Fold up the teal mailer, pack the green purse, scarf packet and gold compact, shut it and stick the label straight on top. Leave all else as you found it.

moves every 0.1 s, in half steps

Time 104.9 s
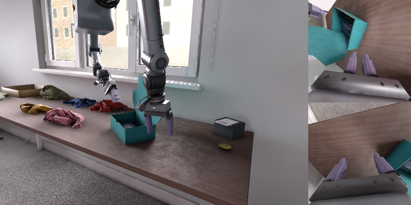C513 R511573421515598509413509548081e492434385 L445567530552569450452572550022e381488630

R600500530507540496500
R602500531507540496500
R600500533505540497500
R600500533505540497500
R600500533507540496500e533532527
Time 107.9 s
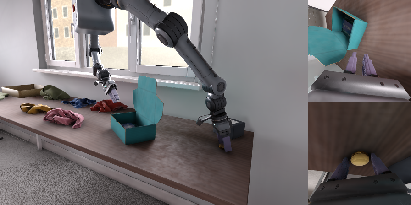C513 R587596444531595500499500600066e516475426 L445567530552569450452572550022e381488630

R500500500500500500497
R500500500
R500500500500500500497
hold
R500500500500500500497
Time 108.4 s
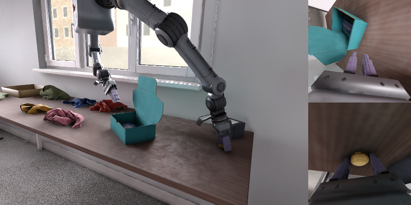C513 R587596444531595501499500600057e516475426 L445567530552569450452572550022e381488630

hold
R500500500500500500497
hold
R500500500500500500497
hold
R500500500500500500497
hold
R500500500500500500497
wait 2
R500498500
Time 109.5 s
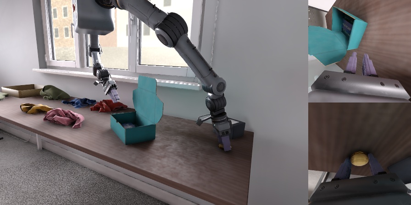C513 R587596444531595500499500600052e516475427 L445567530552569450452572550022e381488630

R500488500
R500454500
R502420499
R502404496e499434442
R493408497500498500500
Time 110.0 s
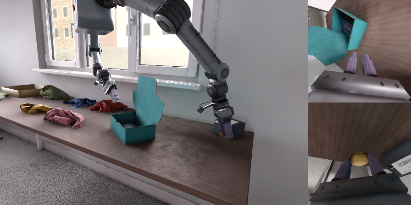C513 R587578444531595500499500600052e516465416 L445567530552569450452572550022e381488630

R459440490500484500500
R421476478500468500500
R402494471500462500500
R403494473501460502500
R407492475501460502500
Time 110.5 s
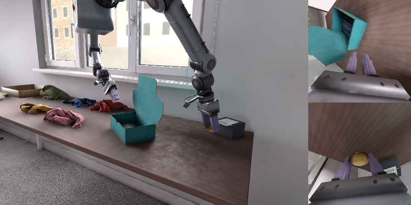C513 R565572438529595510469500595052e506452399 L445567530552569450452572550022e381488630

R406492473500460500500
R403492473500460500500
R403492473500462500500
R404492474500462500500
R403492473501462502500
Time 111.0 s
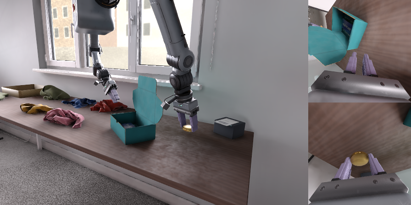C513 R538570430524595519436501577052e496439388 L445567530552569450452572550022e381488630

R403492473501460502500
R403492473500460500500
R403492473500462500500
R404492474500460500500
R402492483500456500500
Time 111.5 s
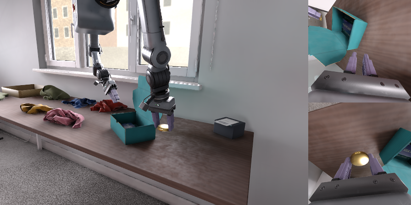C513 R512567423515595526412501547052e490429384 L445567530552569450452572550022e381488630

R403494499501454502500
R418496534501456502500
R433498567502458499500
R447498586502458499500
R452500590500460500500
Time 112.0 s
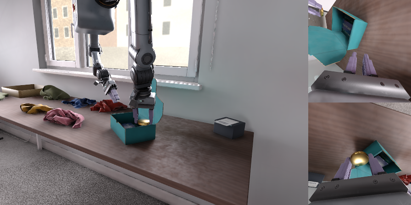C513 R493566435504595531401500512052e490430384 L445567530552569450452572550022e381488630

R457500590498462501500
R455500591500462500500
R455500591500460500500
R457500590501460502500
R458500589501460502500e531562531
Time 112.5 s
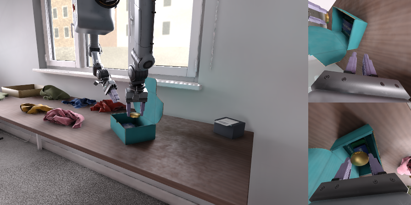C513 R481566460492595530403500475052e494443388 L445567530552569450452572550022e381488630

R459504586500460500500
R467524572500468500500
R471542553498480501500
R485532528500490500500
hold
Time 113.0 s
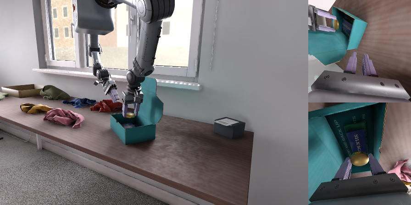C513 R473573477485595527413500451052e501460398 L445567531552569450452572550022e381488630

hold
hold
R500538500
R498574501
R497566502
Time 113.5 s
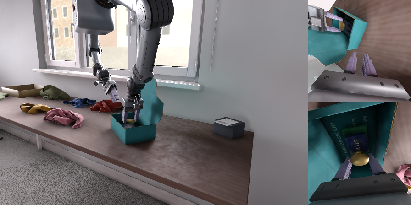C513 R473583477485595527413500451052e501465401 L445567530552569450452572550022e381488630

R500540500500500500516
R503518498
hold
hold
R500500500
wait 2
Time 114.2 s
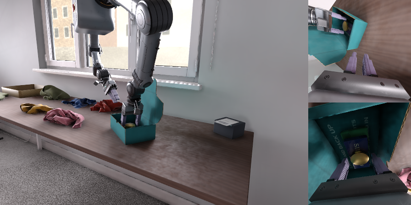C513 R473586477485595527413500451068e501469403 L445567530552569450452572550022e381488630

hold
R498472501
R500444500
R503434498
R499438498
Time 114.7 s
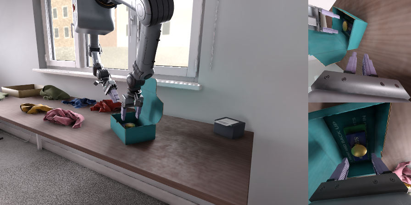C513 R473575477485595527413500451068e501463399 L445567530552569450452572550022e381488630

R485450498
R472466493
R480484494
hold
hold
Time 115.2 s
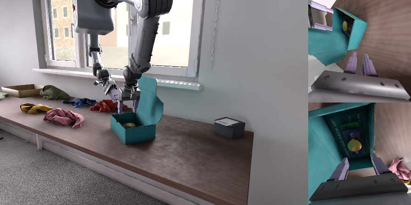C513 R469568476485595527413500451068e499458396 L445567530552569450452572550022e381488630

R500500500
R498492501e508492505 L500492500e500492500
R500478500e508478505 L500478500e500480500
R503466501e503466501 L500466500e500466500
R500456500e499458498 L500456500e498458501
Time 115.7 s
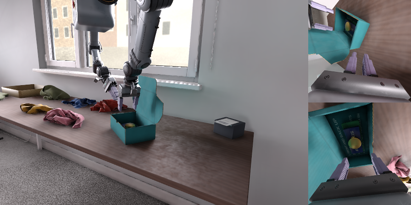C513 R469563476485595527413500451068e500454396 L445561530552569450452572550022e381484630

R500448500e499454498 L500448500e498454501
R500454500e499456498 L500454500e498456501
R500458500e500458500 L500458500e500458500
R500460500e501460502 L500460500e500458500
R500458500e500458500 L500458500e500458500
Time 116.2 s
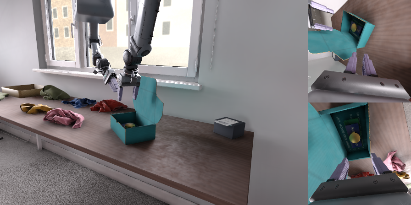C513 R469550476485595527413500451068e500441396 L445548530552569450452572550022e380472630

R500458500e500460500 L500458500e500458500
R500460500e500460500 L500460500e500460500
R500460500e500462500 L500462500e500460500
R500462500e501462502 L500462500e500460500
R500468500e500466504 L500468500e502462499
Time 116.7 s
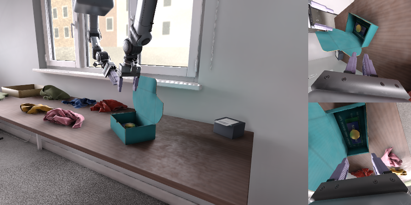C513 R469540476485595527413500451068e500430396 L445538530552569450452572550022e380461630

R500482500e500478504 L500482500e502472496
L500494500
hold
R500498500
hold
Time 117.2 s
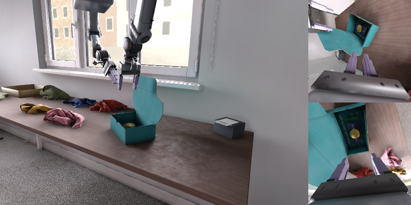C513 R469538476485595527413500451068e500427396 L445536530552569450452572550022e381457630

hold
B497499498
B490494490
B478489478
B466483467
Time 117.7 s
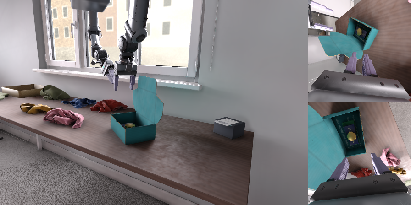C513 R463537468486595528411500455068e493427390 L442536524549569447455572552022e381457627

B456479458
B450475452
B446474448
B444474446
B446475448
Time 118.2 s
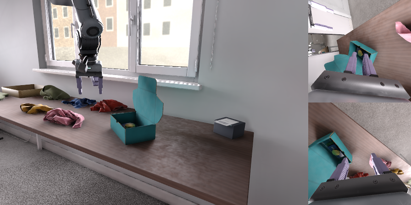C513 R436537439491595530404500471068e450427355 L424536498540569440464572559022e383457609

B451477453
B459480460
B469485469
B481490481
B493496492
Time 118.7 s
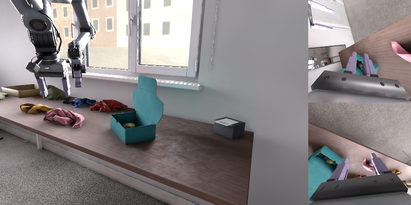C513 R410537420495595531401500485068e413427335 L407536479531569435473572564022e382457596

hold
hold
hold
hold
hold
hold
